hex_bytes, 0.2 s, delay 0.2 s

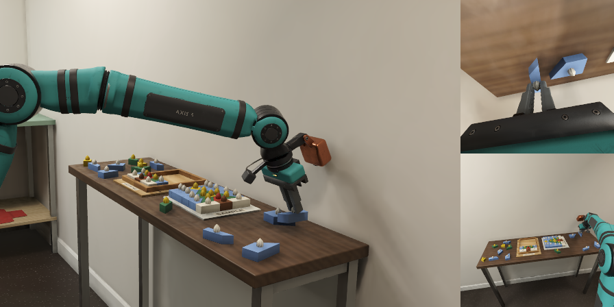R 168 371 1258, 35 91 24, -56 0 83, 14. Camera 437, 0 19 98, 100 -3 0

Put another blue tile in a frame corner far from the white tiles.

85AA7578B8C18109B4F03
